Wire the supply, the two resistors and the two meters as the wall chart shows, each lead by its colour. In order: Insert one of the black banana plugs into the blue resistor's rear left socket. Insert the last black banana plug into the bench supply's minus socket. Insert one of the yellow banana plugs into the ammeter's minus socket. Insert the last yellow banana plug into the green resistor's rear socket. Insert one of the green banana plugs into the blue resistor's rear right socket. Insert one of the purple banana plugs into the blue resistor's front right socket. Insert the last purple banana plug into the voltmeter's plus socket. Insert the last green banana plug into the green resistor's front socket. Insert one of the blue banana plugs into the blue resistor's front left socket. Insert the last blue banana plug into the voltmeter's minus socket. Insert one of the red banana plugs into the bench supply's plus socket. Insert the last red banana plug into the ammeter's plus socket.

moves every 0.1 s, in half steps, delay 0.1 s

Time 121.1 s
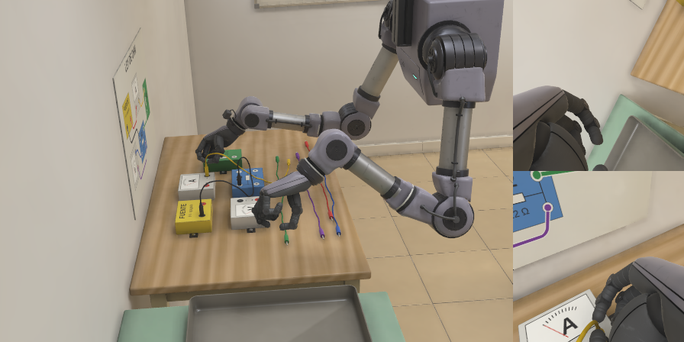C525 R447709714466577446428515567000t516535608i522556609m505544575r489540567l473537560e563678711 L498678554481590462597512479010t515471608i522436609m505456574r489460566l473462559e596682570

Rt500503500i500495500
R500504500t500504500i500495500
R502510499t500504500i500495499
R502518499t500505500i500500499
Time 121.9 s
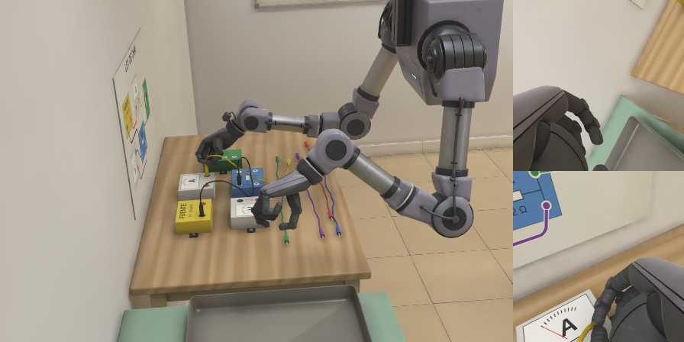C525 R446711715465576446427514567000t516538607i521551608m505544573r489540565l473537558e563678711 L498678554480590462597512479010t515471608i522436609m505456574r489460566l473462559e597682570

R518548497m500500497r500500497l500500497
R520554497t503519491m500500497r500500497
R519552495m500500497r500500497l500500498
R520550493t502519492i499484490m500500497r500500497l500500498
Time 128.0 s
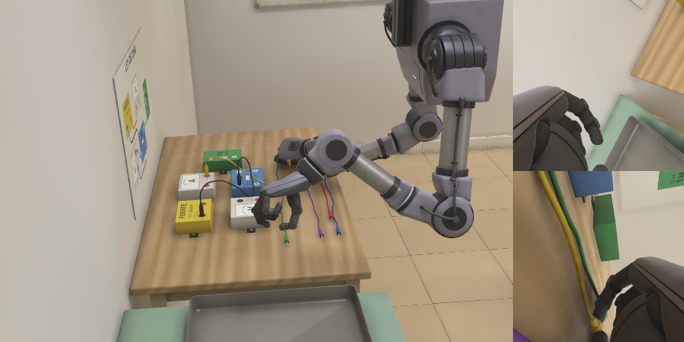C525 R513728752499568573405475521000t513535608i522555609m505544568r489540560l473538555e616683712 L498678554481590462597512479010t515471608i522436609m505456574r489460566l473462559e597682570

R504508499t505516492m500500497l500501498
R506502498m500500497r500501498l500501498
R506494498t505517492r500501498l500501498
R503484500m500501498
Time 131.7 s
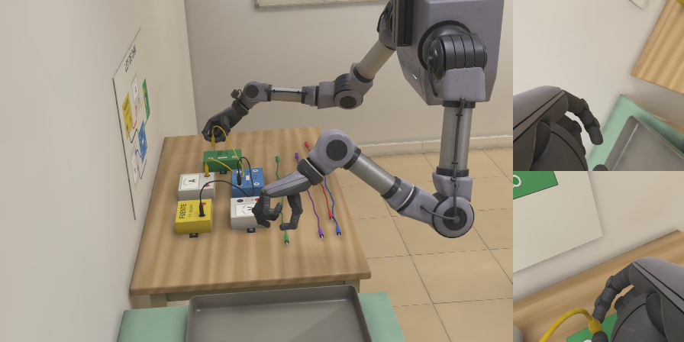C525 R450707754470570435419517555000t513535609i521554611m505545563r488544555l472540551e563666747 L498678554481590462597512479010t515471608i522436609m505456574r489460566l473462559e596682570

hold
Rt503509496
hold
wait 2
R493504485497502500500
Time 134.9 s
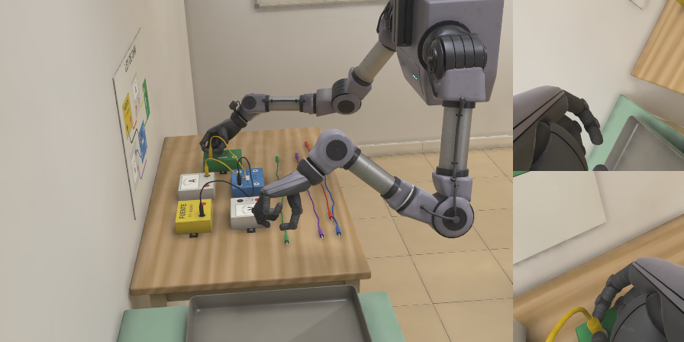C525 R448715749468567433421519558002t513534608i522556611m505545563r488544555l472540551e561668741 L498678554481590462597512479010t515471608i522436609m505456574r489460566l473462559e596682570

R499486498519484495500t500494500i500506499m500500501r500499501l500500501
R499486498519484495500t501493500i501510499m500499505r500498505l500499504
R499492498512490499500t502496500i501506499m500500506l501497505
R499496498t501499500i500502500m500500506r500499505l501498506
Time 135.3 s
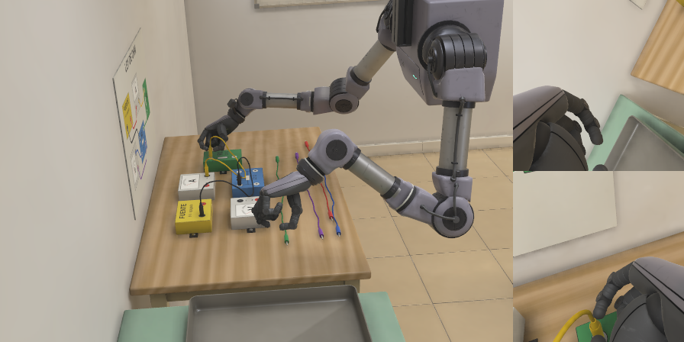C525 R448713749477576439415515551010t514529608i522562610m505544565r488542557l472540552e559668740 L498678554481590462597512479010t515471608i522436609m505456574r489460566l473462559e596682570

Rt501501500m500500506r500499505
Rm500499505r500499505l500500503
R500498500t501502500i500498500r500499504l500500502
R499486498500500497500t501503500i500497499
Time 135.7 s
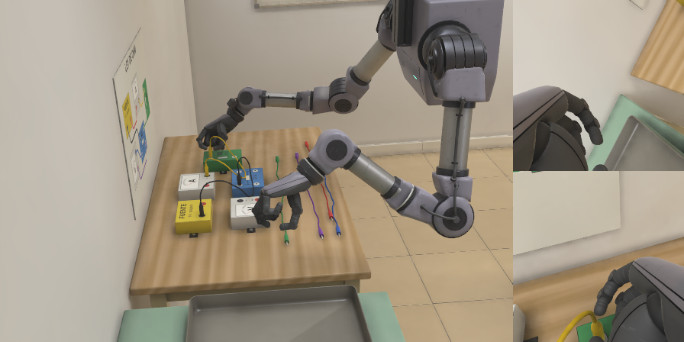C525 R448713748477577440415514550011t515528608i522564610m505544573r489541564l473538558e558667740 L498678554481590462597512479010t515471608i522436609m505456574r489460566l473462559e596682570

R499474496499502496500t501507498i500493497m500500498r500500498l500500499
R499476496t500501500i500498500m500500501r500500501l500500501
R502490499t499502501i499496501m500500501r500500501l500500501
Rt499501501l500500501
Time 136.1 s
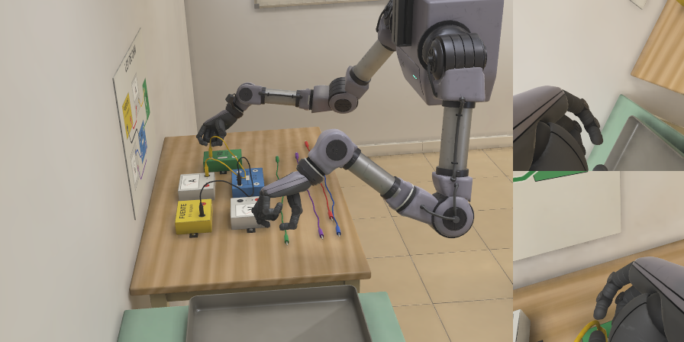C525 R448709748478577440415515551003t516533607i522559608m505544573r489540565l473538559e558667740 L498678554481590462597512479010t515471608i522436609m505456574r489460566l473462559e596682570

R498502501t500503500i500496500
Rt500504500i499495500
R500502500t500504500i500495500
R502504499t500504500i500495500
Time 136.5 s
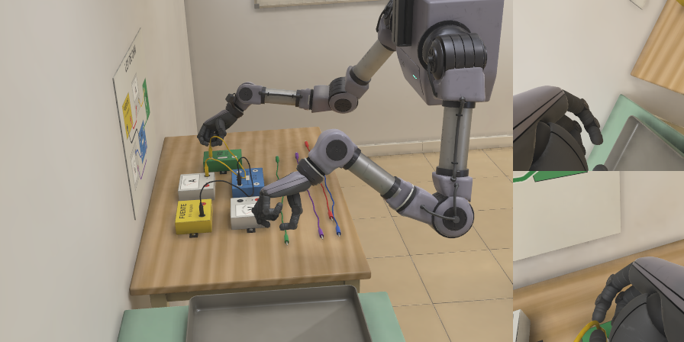C525 R448709748478577440415515551000t516535608i522555609m505544574r489540566l473538560e558667741 L498678554481590462597512479010t515471608i522436609m505456574r489460566l473462559e596682570

R500506500t500504500i500495499
R500510500t500504500i500495499
R502516499499500498500t500499500i500495499
R503522498t501504498i500496498l500500499
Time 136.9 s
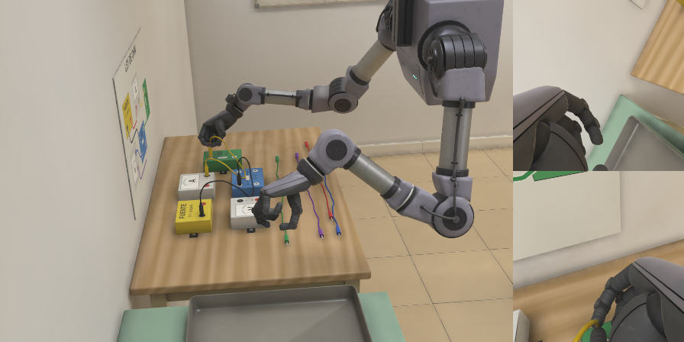C525 R448709748478577440415515551000t516537609i521550609m505544574r489540566l473538560e558667740 L498678554481590462597512479010t515471608i522436609m505456574r489460566l473462559e596682570

R505526496t501513493i499490493m500500497r500500497l500500497
R511530494t503520489i499486489
R514534495t503520490i499485490m500500497r500500497l500500497
R515536493m500500497r500500497l500500498
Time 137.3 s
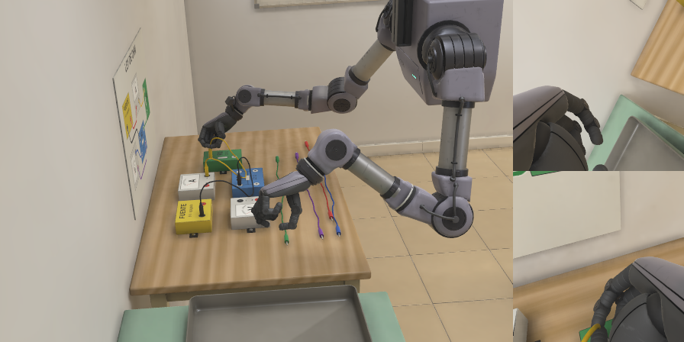C525 R447712748478577440415515551000t516539607i521548607m505544572r489540564l473538557e558667740 L498678554480590462597512479010t515471608i522436609m505456574r489460566l473462559e597682570

R518538494t502518491m500500497r500500497l500500498
R518538494m500500497r500500497l500500498
R518538494t502518492m500500497r500501497l500501498
Ri499486491m500500497l500501498
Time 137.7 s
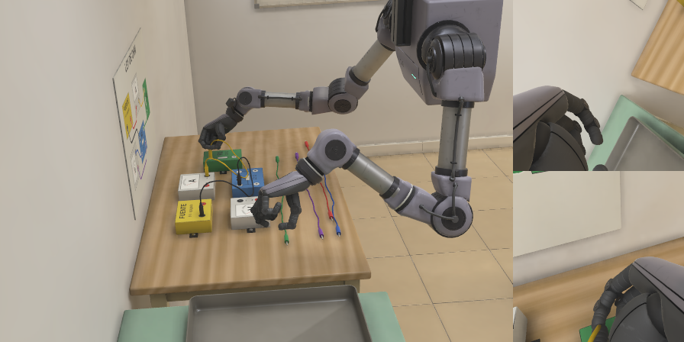C525 R447712748477577440415514551000t517539605i521547606m505544568r489540560l473538554e559668739 L498678554480590462597512479010t515471608i522436609m505456574r489460566l473462559e597682570

Rm500500497r500501497l500501498
R516534495t502517493
R510518497t501511496i500493495m500500501r500500501l500500501
R506502501t499499501i500506501m500500506r500499505l500499504
R504498502t499490503i501515503m500500509r500500507l501498506
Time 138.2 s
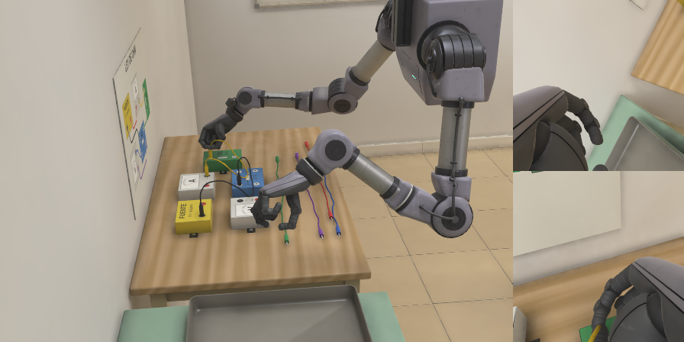C525 R447712748478577440415515551000t517540606i521548606m505544565r488541557l473539552e558668739 L498678554480590462597512479010t515471608i522436609m505456574r489460566l473462559e597682570

R504496505t499488503i501516503m500500506r500499506l500499505
R507488515t500489502i501515503m500500504r500499505l500500503
R508470527501500502500t500496501i501505501
R513452533513498497500i500500501r500500501l500500501
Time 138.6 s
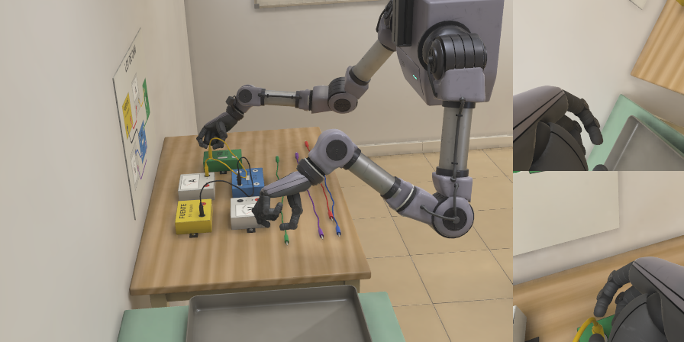C525 R448711749479577440415516551010t515529608i523565609m505543573r489540565l473537559e558667741 L498678554481590462597512479010t515471608i522436609m505456574r489460566l473462559e596682569

R520442530526494495500t500501500i500498500
R542456518538490494500
R568484506545490493500
R582506498547490492500
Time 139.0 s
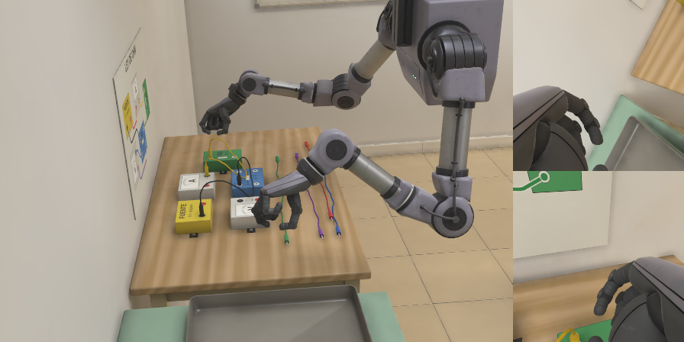C525 R453701756483587454414509550011t516528609i523565610m505543574r489540566l473538560e563667746 L498678554480590462597512479010t515471608i522436609m505456574r489460566l473462559e596682569

R586514494548488491500
R584516494548488491500
R584518494550488492500
R585520492550490492500
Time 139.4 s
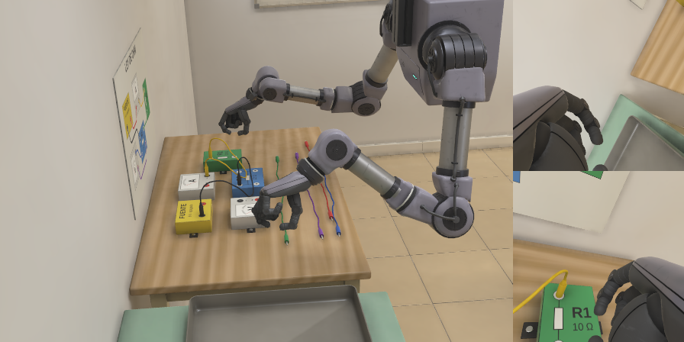C525 R471703756490599486410498545011t516528609i522565610m505543574r489540566l473537560e578673745 L498678554481590462597512479010t515471608i522436609m505456574r489460566l473462559e596682569

R585520492548490491500
R582518492548490491500
R584518494550490489500
R578522493545490490500
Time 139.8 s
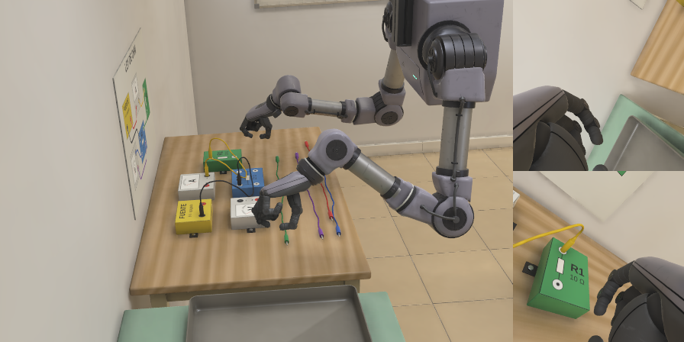C525 R490706757495598522407488535011t516528609i522565610m505543574r489540566l473537560e594680736 L498678554481590462597512479010t515471608i522436609m505456574r489460566l473462559e596682569

R569528495544490491500
R546536497535492493500
R520538497524494494500
R503524500
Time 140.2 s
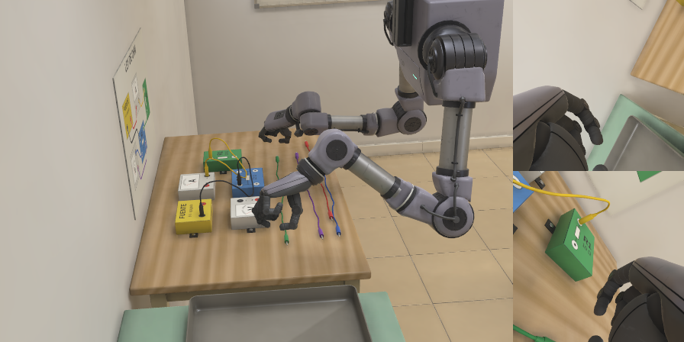C525 R504711757498587550404484524011t516528609i522565610m505543574r489540566l473537560e608682725 L498678554481590462597512479010t515471608i522436609m505456574r489460566l473462559e596682570

R500510500503500500500
hold
R500500500500500500500
R498502501
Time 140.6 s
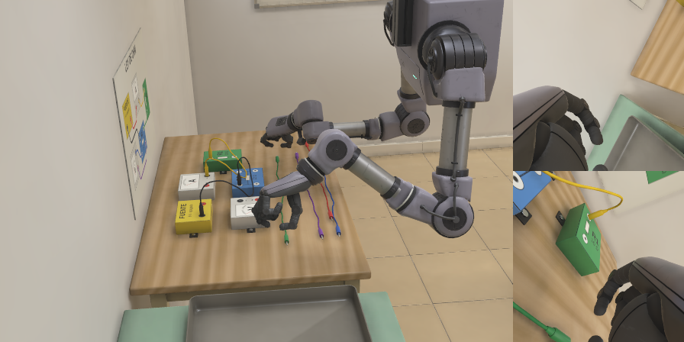C525 R505714757499584554404484523011t516528609i522565610m505543574r489540566l473537560e609683723 L498678554481590462597512479010t515471608i522436609m505456574r489460566l473462559e596682570

R499516506508500501500
R500532510520500503500
R502546509528498504500
R502550506529496505500
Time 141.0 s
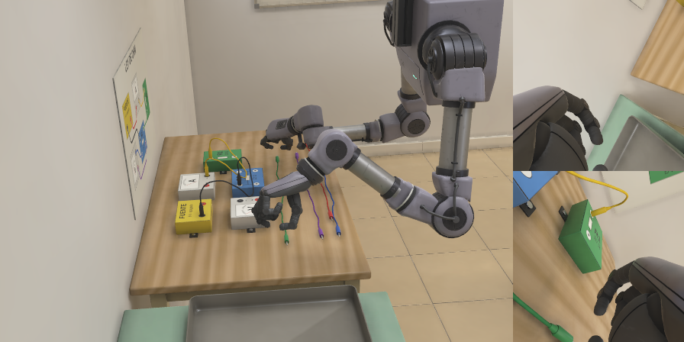C525 R504718758498580560404482521011t516528609i522565610m505543574r489540566l473537560e609683721 L498678554481590462597512479010t515471608i522436609m505456574r489460566l473462559e596682570

R502546503522498503500
R501534502514498502500i500498500
R498524501t500504500i500495500
R500520500i500495500
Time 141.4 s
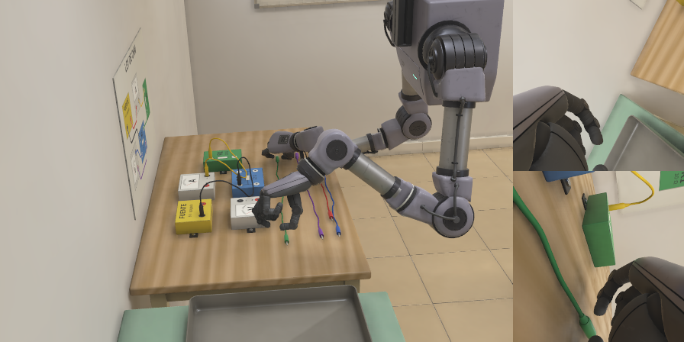C525 R504726759495569573404476516010t516528609i522564610m505543574r489540566l473537560e609683719 L498678554481590462597512479010t515471608i522436609m505456574r489460566l473462559e596682570

R500512500t500504500i500495500
R500508500500500500500i499495500
Rt502502500i500495500
Rt502503500i500495500
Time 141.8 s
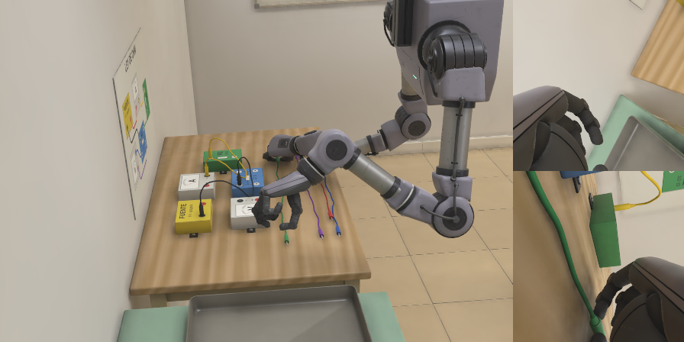C525 R504728759495568573404476515003t514533608i522558610m505543574r489540566l473537560e609684719 L498678554481590462597512479010t515471608i522436609m505456574r489460566l473462559e597682570

Rt501504500i499494500
Rt501500500i500498499
R507508500t501503498i500496497m500500498r500500499l500500499
Rt502506496i500493495m500500497r500500497l500500497
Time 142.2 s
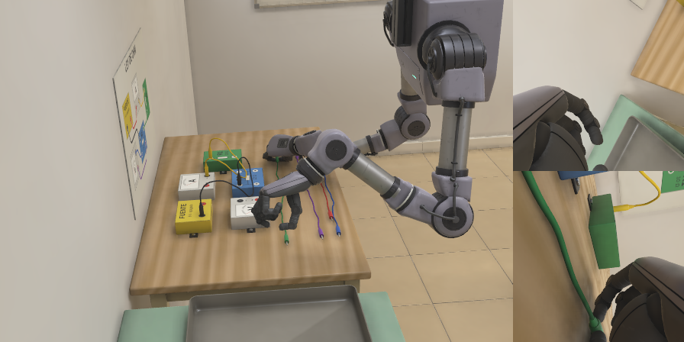C525 R503728759494568573404475515001t515534609i522556610m505543574r489540566l473537560e609684719 L498678554481590462597512479010t515471608i522436609m505456574r489460566l473462559e597682570

R506504498t502509495i499490494m500500497
R504486499496502501500t503513494i499486492m500500497r500500497l500500497
R503466498488504504500t503514493i499485491m500500497r500500497l500500498
R496448498476508508500t502513494i499486492m500500497r500500497l500500498
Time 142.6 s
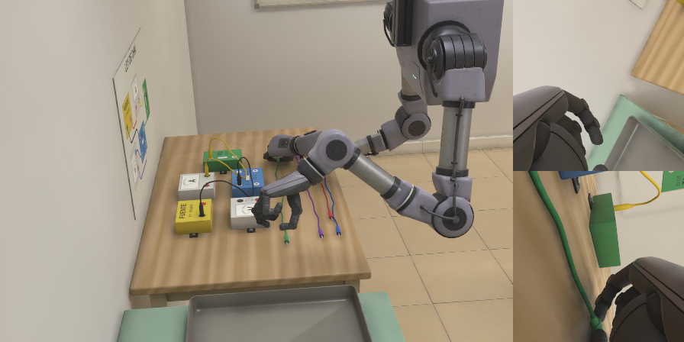C525 R504727759495569572404475516000t515535608i522556609m505543571r489540563l473538556e609684719 L498678554481590462597512479010t515471608i522436609m505456574r489460566l473462559e596682570

R488446494464512512500t502511495i499488493m500500497r500500497l500500498
R475450484457514516500t502510496i499489494m500500497r500501497l500501498
R465456474454516515500t503512494i499488492m500500497r500501497l500501498
R460458468451516515500t502507496i499492495m500500497l500501498
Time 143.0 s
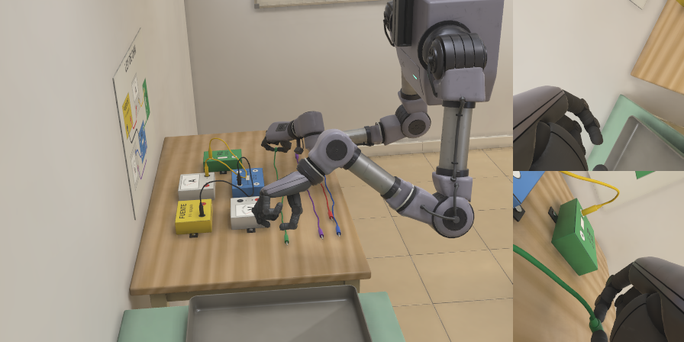C525 R502717757493584554409473530000t514535608i522555610m505544567r489540559l473538554e609683721 L498678554481590462597512479010t515471608i522436609m505456574r489460566l473462559e596682569

R458460465449516516500r500501498l500501498
R458462469452516517500t502507497i499493496m500501498
R458462469452516517500r500501499l500501499
R457462467452516517500m500501499r500501499
